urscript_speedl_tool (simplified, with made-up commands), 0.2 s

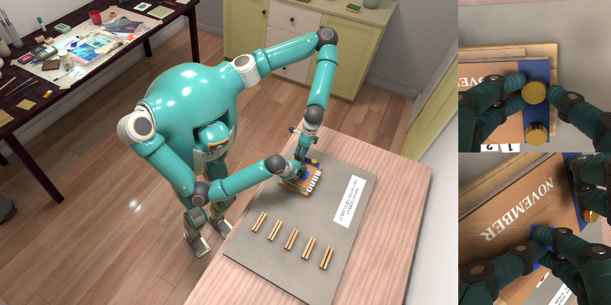R 291 1030 734, 54 76 36, 63 -65 42, 0, tips 0 3 143, 12 6 147, -12 6 147. L 315 1018 825, 1 100 0, 60 -1 80, 18, tips 0 19 146, 12 -16 147, -12 -15 147. Base. Camera 1100, 0 77 64, 100 0 0

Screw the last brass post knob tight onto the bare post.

right: speedl(in_tool([0.000, 0.000, 0.000, 0.00, 0.00, 0.00]), a=5)
right: rq_move(255)
right: set_thumb([0.000, 0.000, 0.000])
right: set_index([0.000, 0.000, 0.000])
right: set_middle([0.000, 0.000, 0.000])
left: speedl(in_tool([-0.005, 0.000, 0.007, 0.01, -0.01, 1.20]), a=5)
left: rq_move(253)
left: set_thumb([0.000, -0.047, -0.014])
left: set_index([0.000, 0.023, -0.008])
left: set_middle([0.000, 0.022, -0.009])
set_base([0.000, 0.000, 0.00])
